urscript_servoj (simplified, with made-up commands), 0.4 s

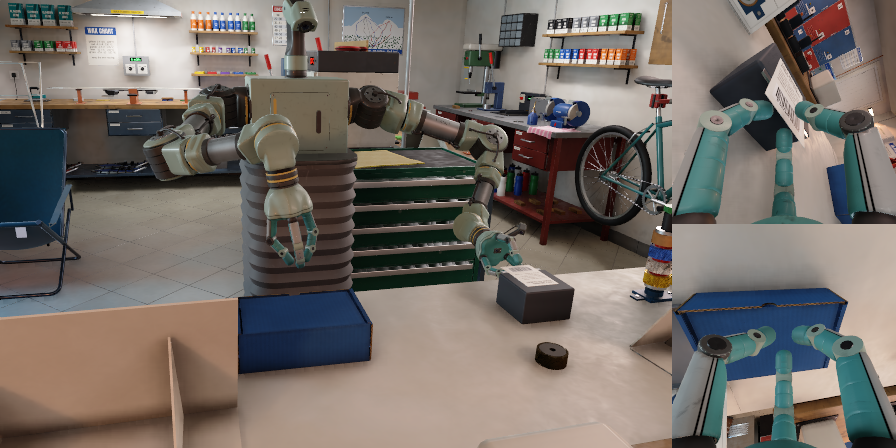R joints 77 22 -68 80 115 -114 32, 590 -87 1006, 7 17 -98, 51 84 18, 20, tips 0 -18 146, 16 9 147, -16 9 147. L joints 47 73 -99 103 -45 -63 -21, 530 443 922, 99 0 -10, 10 0 99, 26, tips 0 21 146, 18 -10 147, -18 -10 146. Torso joints 424. Base. Camera 1564 -252 1393, -92 23 -30, 23 97 2
right: servoj([1.3479, 0.3907, -1.1948, 1.3914, 2.0111, -1.9915, 0.5596])
right: rq_move(219)
right: set_thumb([0.000, -0.018, 0.146])
right: set_index([0.016, 0.009, 0.147])
right: set_middle([-0.016, 0.009, 0.147])
left: servoj([0.8142, 1.2682, -1.7201, 1.7993, -0.7898, -1.1045, -0.3710])
left: rq_move(208)
left: set_thumb([0.000, 0.021, 0.146])
left: set_index([0.018, -0.010, 0.147])
left: set_middle([-0.018, -0.010, 0.146])
set_torso([0.424])
set_base([0.000, 0.000, 0.0000])

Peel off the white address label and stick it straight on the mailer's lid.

right: rq_move(218)
left: servoj([0.8162, 1.2690, -1.7191, 1.8052, -0.7845, -1.1040, -0.3776])
left: rq_move(226)
left: set_thumb([0.000, 0.015, 0.146])
left: set_index([0.014, -0.008, 0.147])
left: set_middle([-0.014, -0.008, 0.146])
set_base([0.000, 0.000, 0.0004])
